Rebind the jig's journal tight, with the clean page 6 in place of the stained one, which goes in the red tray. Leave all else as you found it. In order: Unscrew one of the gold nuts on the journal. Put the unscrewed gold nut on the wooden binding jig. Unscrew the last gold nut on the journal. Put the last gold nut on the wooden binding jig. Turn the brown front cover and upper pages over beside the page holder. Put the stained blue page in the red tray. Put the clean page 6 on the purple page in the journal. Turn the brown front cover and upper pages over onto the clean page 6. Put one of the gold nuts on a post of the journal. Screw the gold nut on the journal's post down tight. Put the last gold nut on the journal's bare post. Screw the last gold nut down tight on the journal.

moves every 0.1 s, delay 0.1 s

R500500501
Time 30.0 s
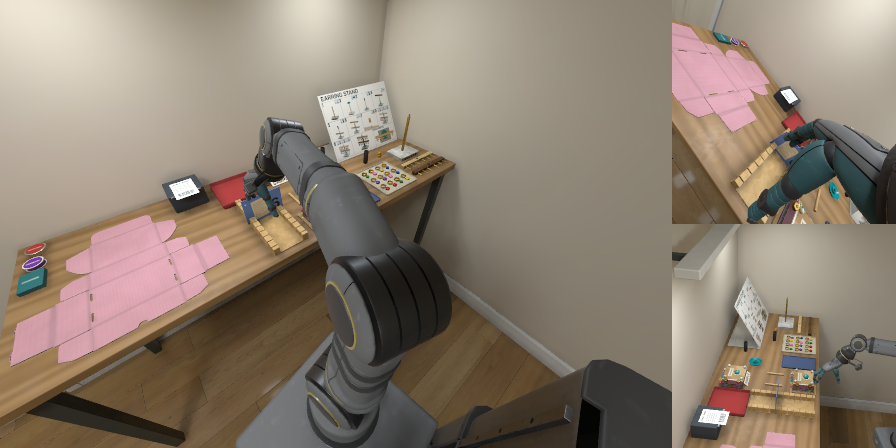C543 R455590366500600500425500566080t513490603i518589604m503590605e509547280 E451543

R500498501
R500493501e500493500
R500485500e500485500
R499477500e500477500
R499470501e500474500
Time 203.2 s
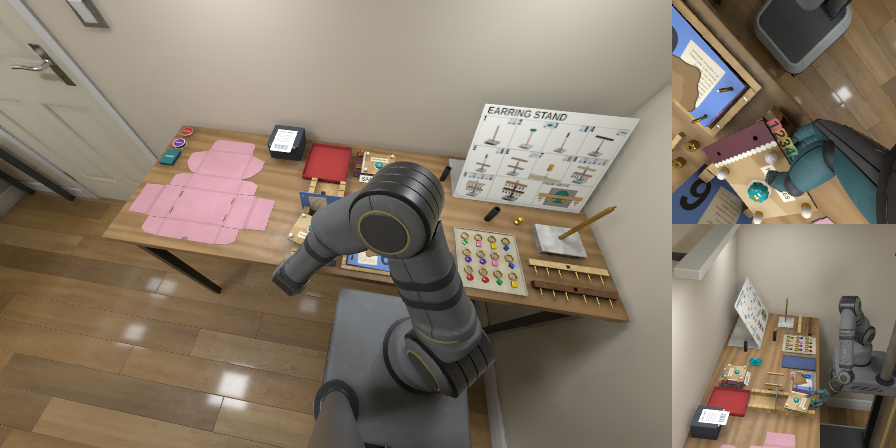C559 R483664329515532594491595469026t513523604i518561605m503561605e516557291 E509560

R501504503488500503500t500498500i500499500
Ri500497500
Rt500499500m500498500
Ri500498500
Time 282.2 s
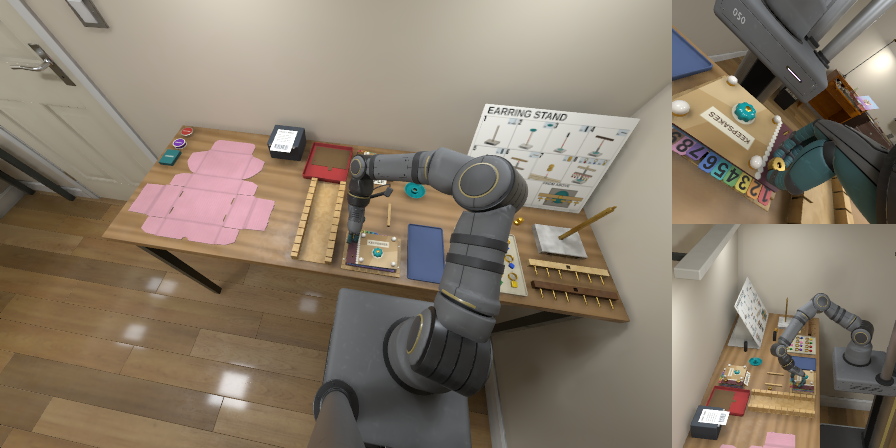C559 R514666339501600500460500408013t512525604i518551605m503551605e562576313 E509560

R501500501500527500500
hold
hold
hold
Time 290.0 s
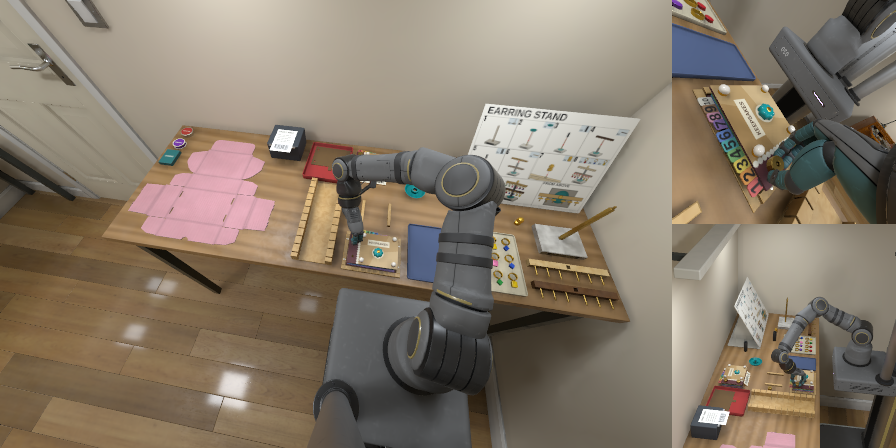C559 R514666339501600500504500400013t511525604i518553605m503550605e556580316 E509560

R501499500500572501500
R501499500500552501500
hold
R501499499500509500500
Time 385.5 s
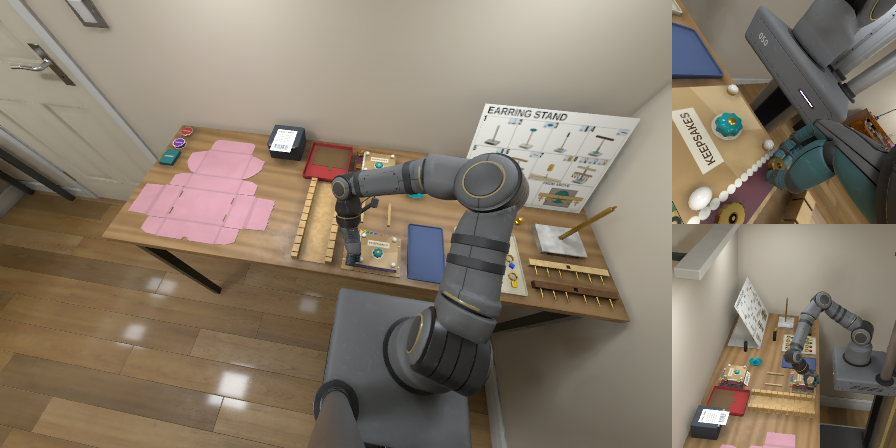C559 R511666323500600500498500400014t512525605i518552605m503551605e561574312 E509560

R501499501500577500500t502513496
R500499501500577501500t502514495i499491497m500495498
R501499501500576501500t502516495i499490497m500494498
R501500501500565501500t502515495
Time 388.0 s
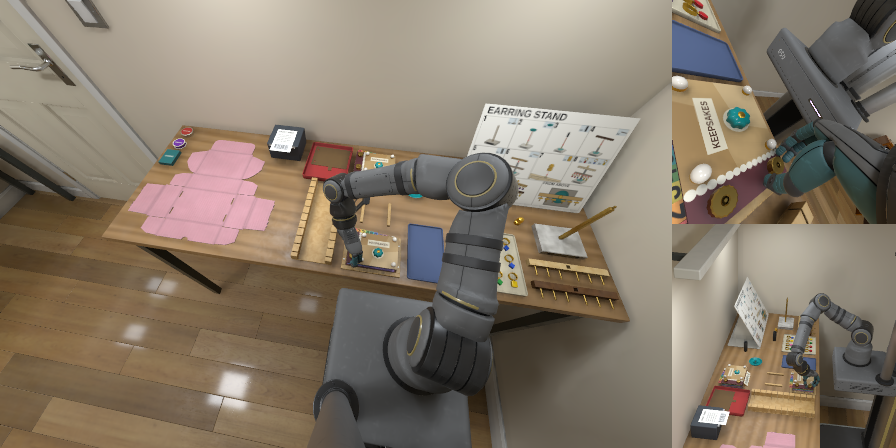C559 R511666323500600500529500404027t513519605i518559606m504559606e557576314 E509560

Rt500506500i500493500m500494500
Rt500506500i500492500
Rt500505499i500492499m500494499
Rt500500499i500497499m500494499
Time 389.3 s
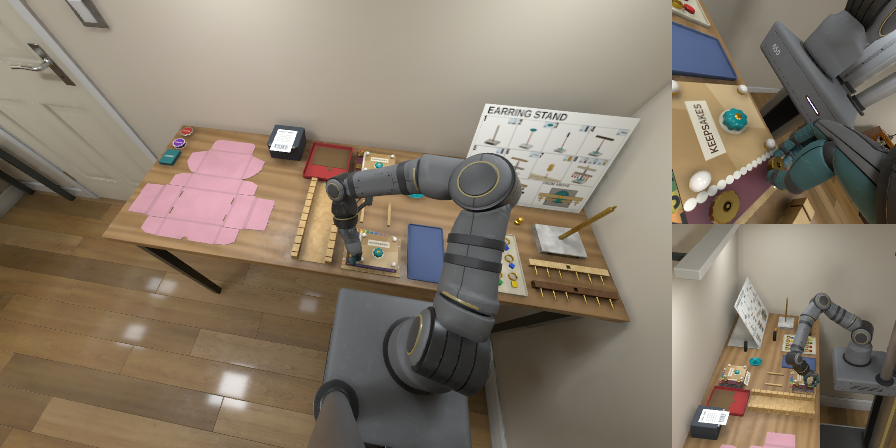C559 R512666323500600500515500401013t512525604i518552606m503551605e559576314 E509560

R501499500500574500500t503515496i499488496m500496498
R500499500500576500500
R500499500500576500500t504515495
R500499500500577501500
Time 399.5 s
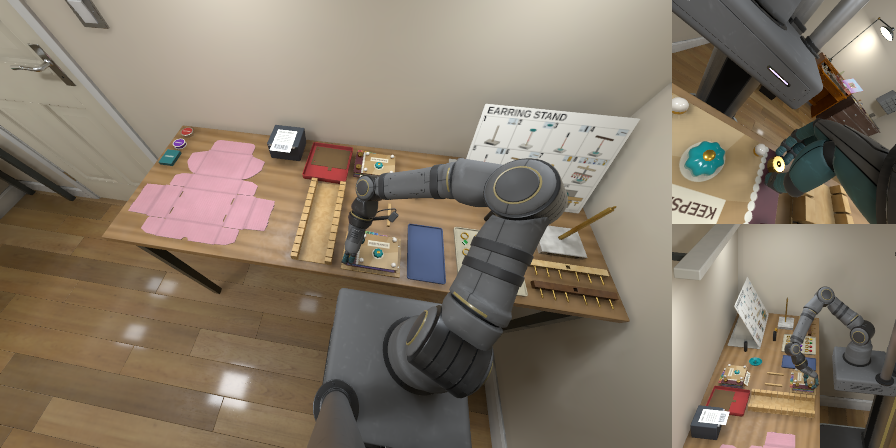C559 R511666323499600500464500407024t512521604i518558605m503556605e568574309 E509560

R500499501500450499500i500501500
R500499500500473500500t501499500m500501500
hold
hold
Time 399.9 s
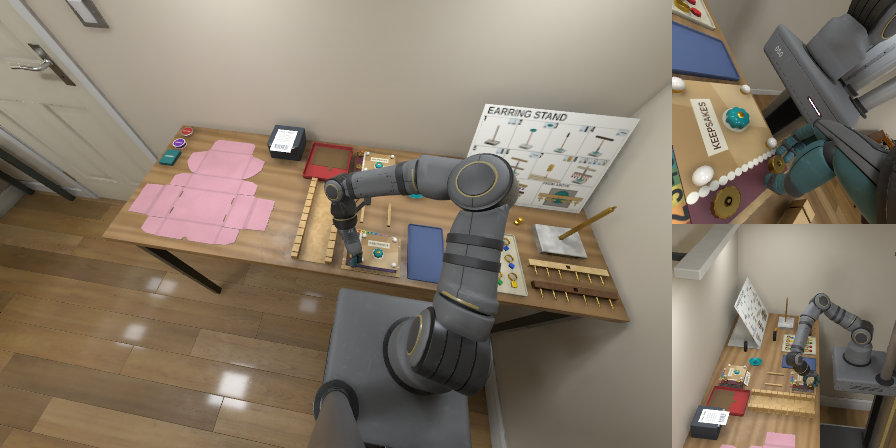C559 R512666323500600500528500404026t513520604i518559605m503559605e558577314 E509560

hold
Rt500503500i500498500m500497500
Rt500505500i500495500m500495500
hold
Rt500504500i500495500m500495500
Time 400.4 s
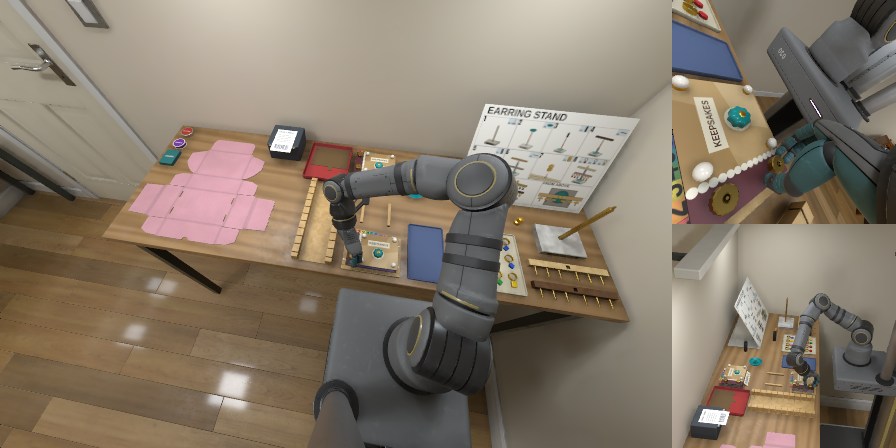C559 R511666323500600500529500404023t513521604i518558605m503557605e558577314 E509560

Rt500504500i500495500m500495500
Ri500501500m500495500
Rt500501499i500498499m500499499
Rt500507498i500494498m501498499
Rt501510497i500491498m501498498
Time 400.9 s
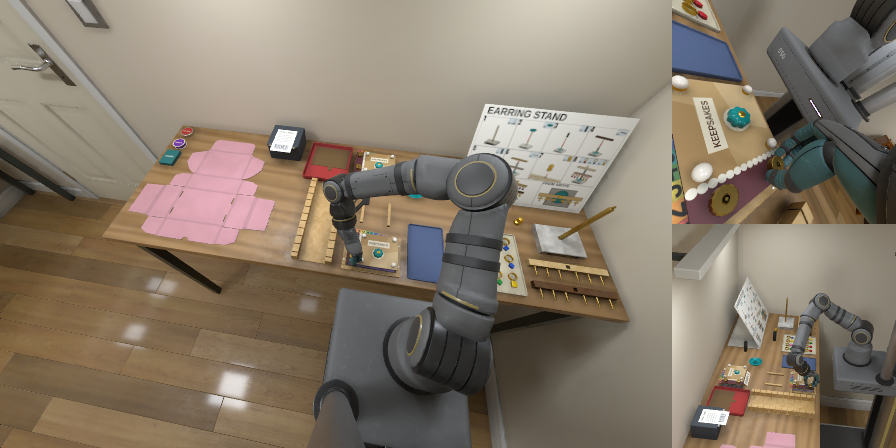C559 R511666323500600500529500404015t513525604i518554605m503552605e558577314 E509560

Ri499492498
R501500500500504500500m500496498
R501500500500525500500
R501500500500549500500t501510497
R501499500500568500500m500497499
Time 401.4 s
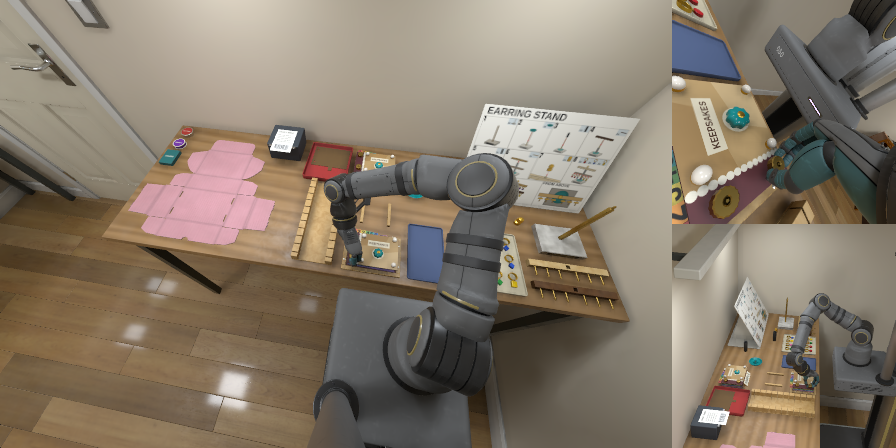C559 R511666323500600500515500401014t513526604i517553605m503552605e561576313 E509560

R501499500500574500500i500492498
R500499500500576500500t501512496i500491497
R500500500500576501500t501514496i500490497m500496499
R500499500500576501500
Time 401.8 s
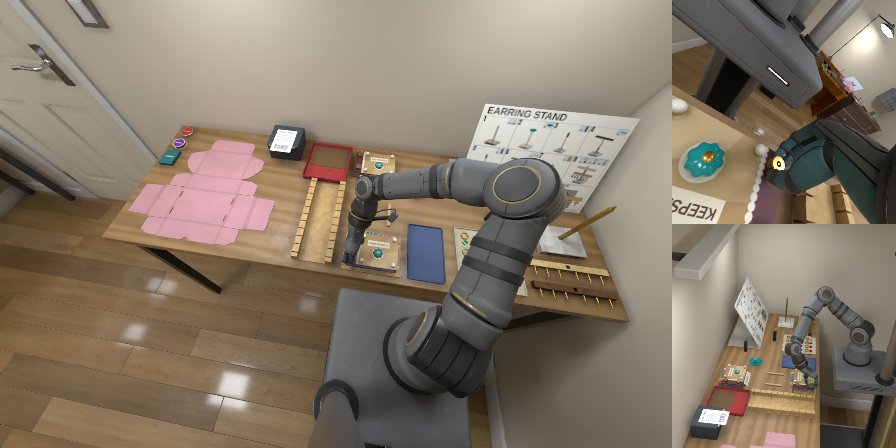C559 R511666323500600501443501418014t513526604i518553605m503552605e570571306 E509560

R501499501500572501500t502514496i499491497
R501500501500551500500
R502500501
hold
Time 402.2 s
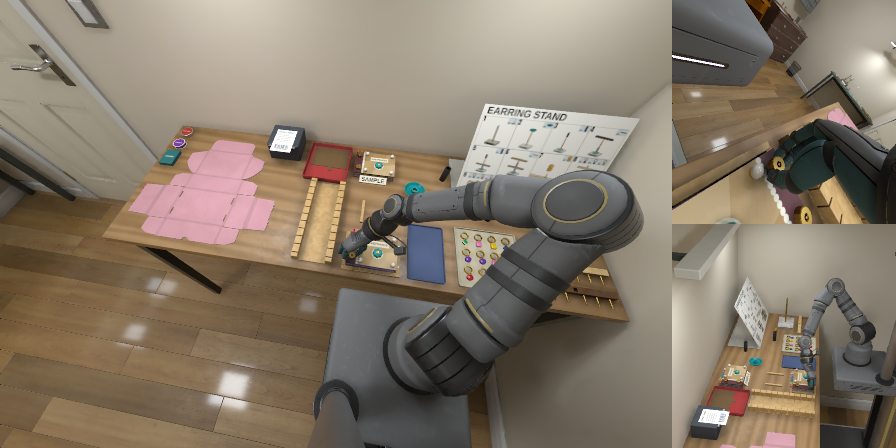C559 R511666323500600500401500487013t511526604i518553605m503552605e577563293 E509560

R501500501500501501500
Rt504513496
hold
R500499500500499500500t503510497i499493498
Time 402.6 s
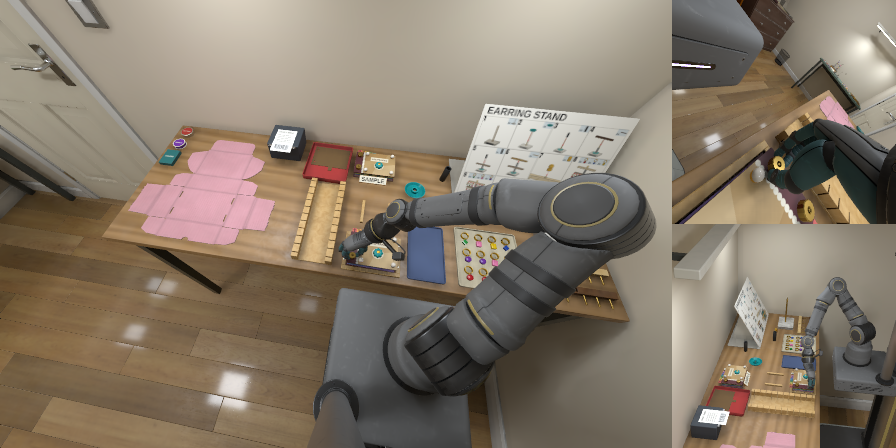C559 R511666323500600500400500494013t512526604i518553605m503552605e578563292 E509560

R500499500500497500500t500504499i500498499m500499499
R500499500500491500500t499500500i500501500m500501500
R500500500500471500500t499499500i500501500m500502500
R500500500500449500500t499498500i500502500m500502500
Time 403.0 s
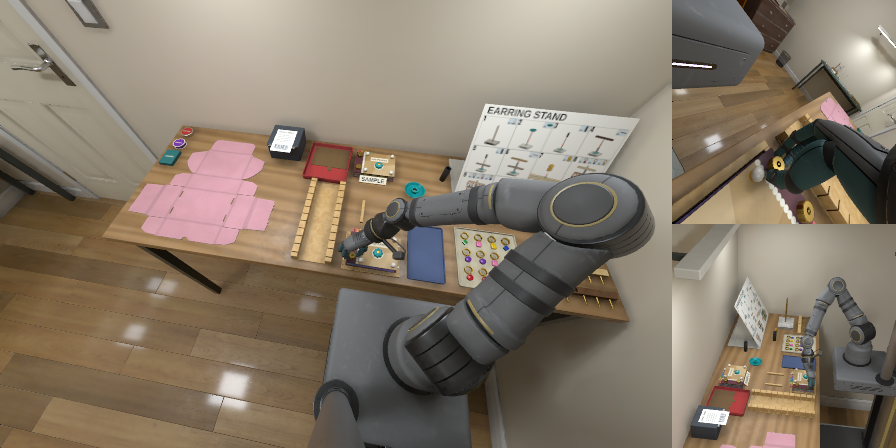C559 R511666323500600500400500491015t512525604i518554605m503552605e578563292 E509560

R500500500500433500500t499498500i500502500m500503500
R501500501500427499500t500496500i500504500m500506500
R501500500500426499500t500495500e467521538
R501499500500426499500t501497500
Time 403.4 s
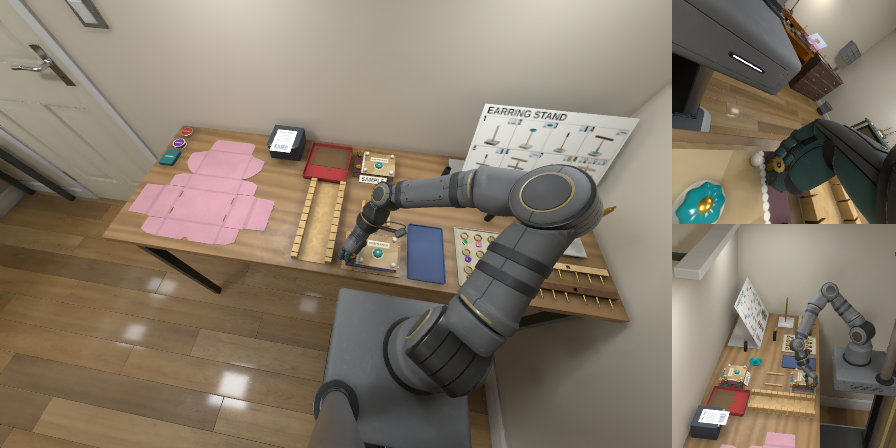C559 R511666323499600500428500431021t512522604i518557605m503556605e574570303 E509560

R500499500500426500500
R500499501500429500500
R500500501500449500500m501500500
hold
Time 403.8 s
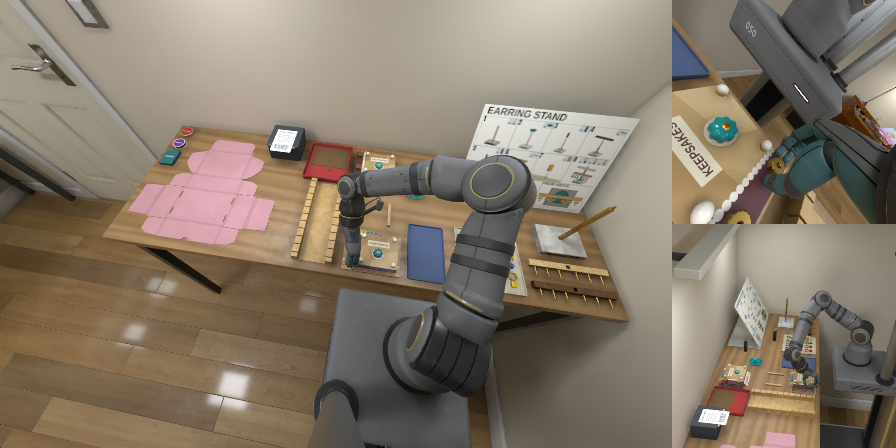C559 R512666323499600500505500400027t512519604i518559605m503559605e561576313 E509560

hold
hold
hold
Rt500505500i500495500m500495500
hold
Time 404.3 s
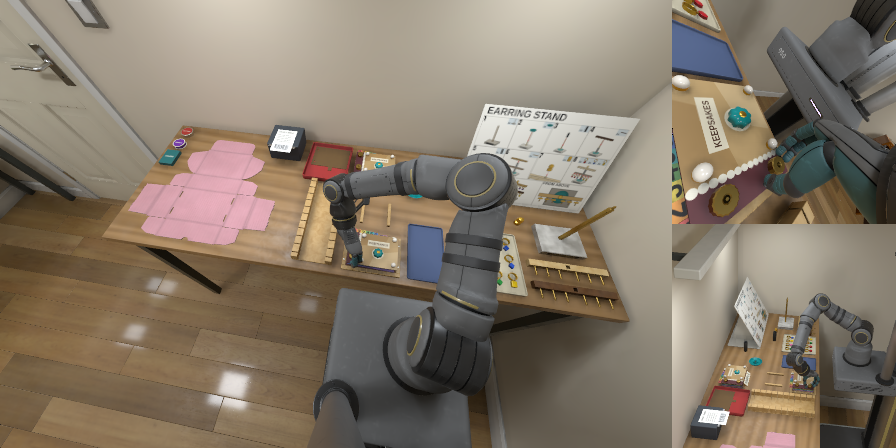C559 R511666323500600500528500404027t512519604i518559605m504559605e558577315 E509560

Rt500505500i500495500m500495500
Rt500504500i500495500m500495500
Rt500504500i500499500m500495500
Rt500499500m500495500
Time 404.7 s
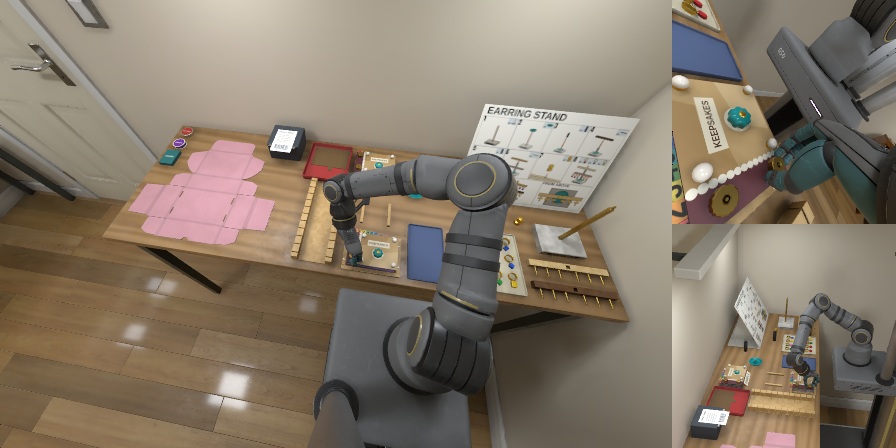C559 R511666323500600500528500404017t513524605i518554606m504553605e558577315 E509560

Rt500505499i499495499m500499499
Rt501512496i499490497m500497498
Rt502516495i499489497m500497498
Rm500496498
R500499500500506500500t501514496i499489497m500495498
R500499499500518500500
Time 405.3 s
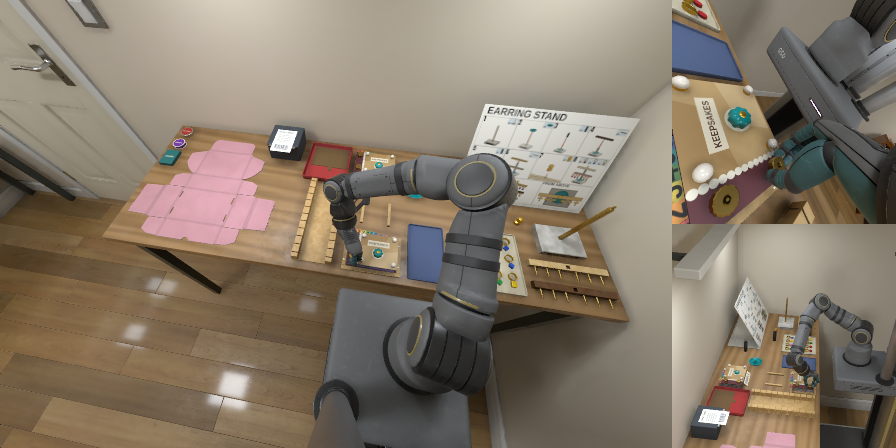C559 R511666323500600500527500404014t513525604i518552606m503552605e558577314 E509560

R501499500500529500500
R501499500500535500500
R501499500500536500500
R500499500500537500500t502516495i500489496
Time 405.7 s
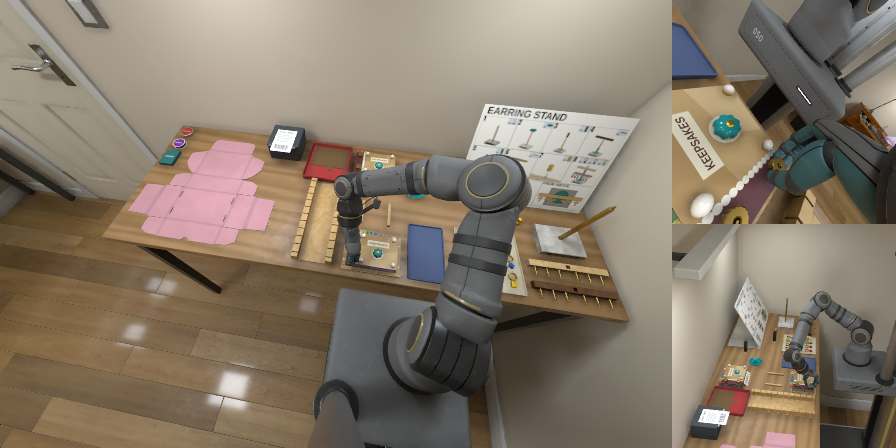C559 R511666323500600500496500400014t512525604i517552606m503552605e561576313 E509560

R501499500500537500500
R501499500500537500500t503516495
R501499500500537500500t503515495i499491496
R501499500500536501500
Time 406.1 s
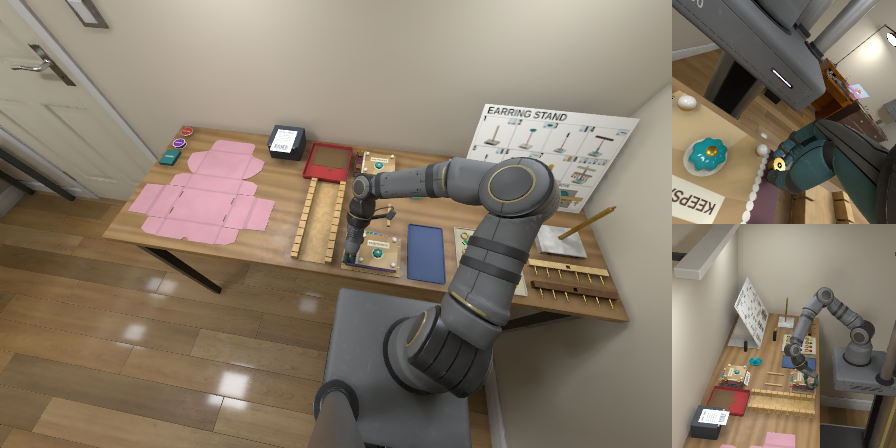C559 R511666323500600500454500411013t511525604i519551606m503552605e568573308 E509560

R501499500500536501500t504517495i499490496m500494498
R501499501500536501500t504517494i499489496
R500499501500537500500t504518494i499488496
R500499500500537500500t503519493i498487495m501493497
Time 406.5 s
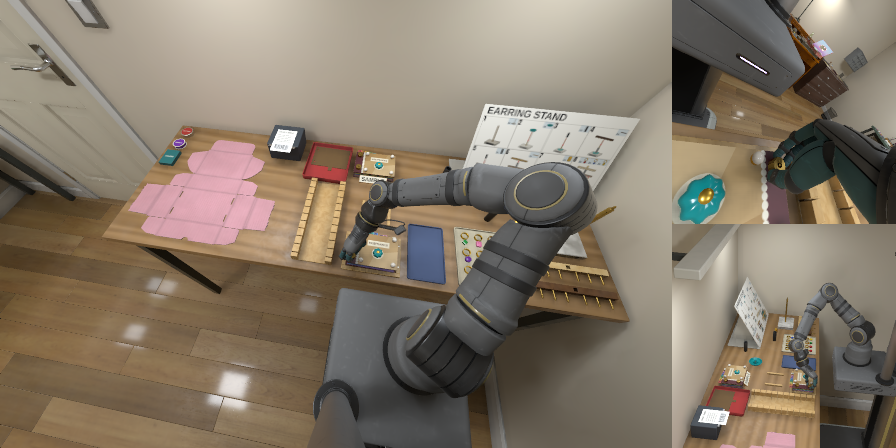C559 R511666323500600500418500443013t512526604i519552605m503552605e574568300 E509560

R501499500500537500500t503520493i498486495
R501499500500536500500t502514496i499490497m501495498
R501499501500530500500
R501500501500518500500t503516495i499488496
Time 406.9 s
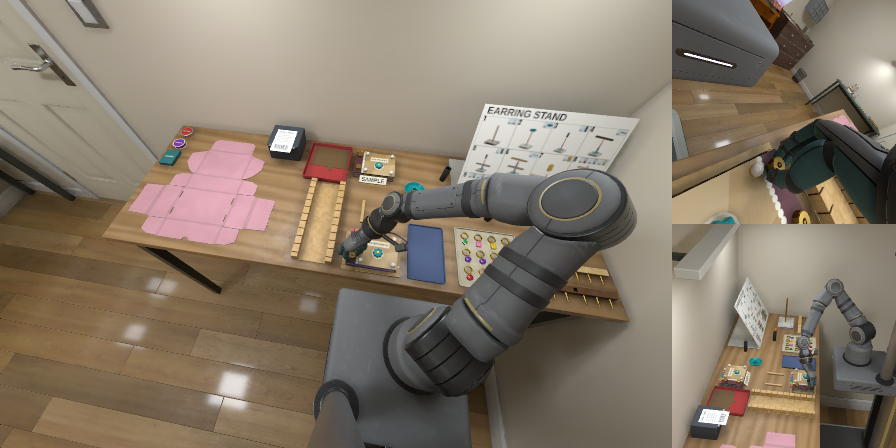C559 R511666323500600500402500482014t512526604i518552606m504552605e577564294 E509560

Rt503518494i499487495m500493497
Rt503520493i499486495
hold
Ri498486495
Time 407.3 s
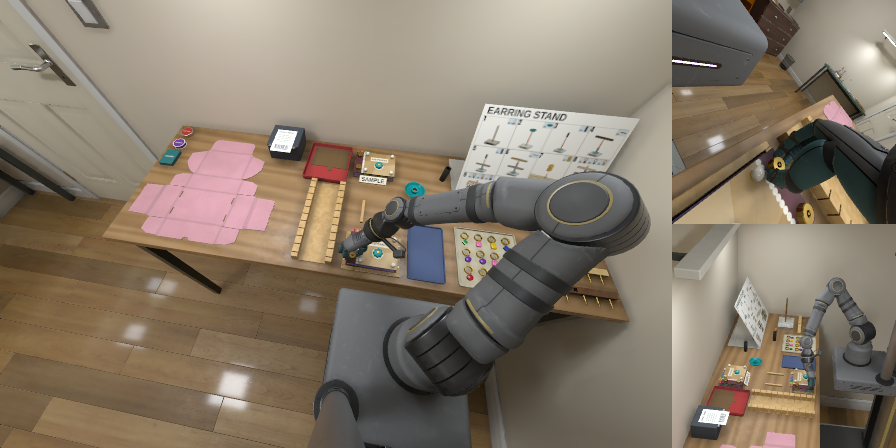C559 R511666323500600500401500488013t512526604i519552605m503552605e577563293 E509560

R501499501500499500500t502510497i499493498m500496499
R501499501500496500500t500499500i499500500m501500500
R500499501500483500500i500501500m500501500
R500499500500461500500t500498500i500501500m500502500
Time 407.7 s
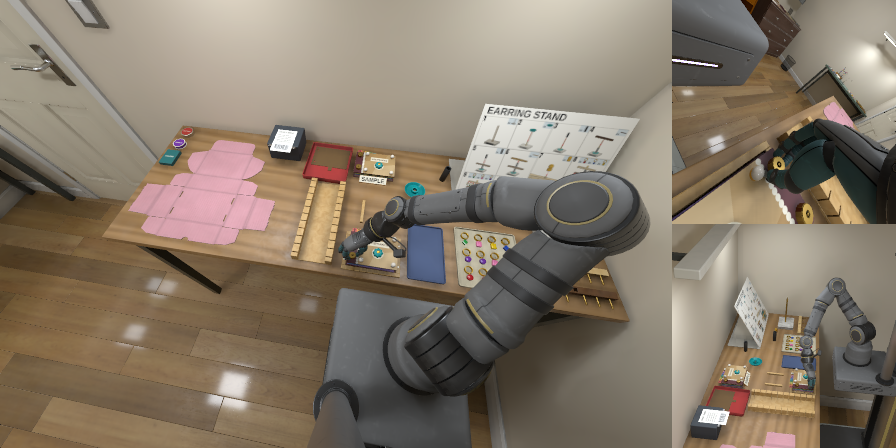C559 R511666323500600500401500483016t512524605i519554606m504553606e577564293 E509560

R500500500500441500500t500498500i500501500m500502500
R501500500500431500500t500498500i500502500m500503500
R501500500500428500500t500495500i500505500m500505500
R501500500500428500500t500496500
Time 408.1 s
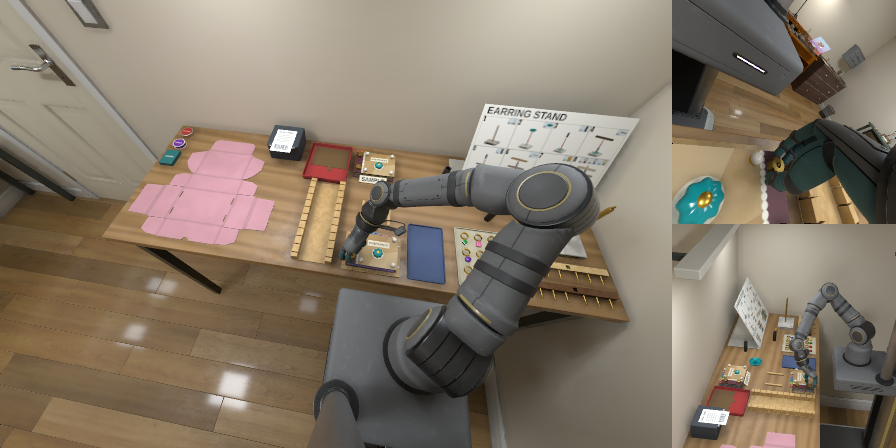C559 R511666323499600500438500422022t512522605i519556606m504556606e572571305 E509560

R500500500500428499500i499503500
R500500500500428499500
R500499500500441499500
R500499500500463499500
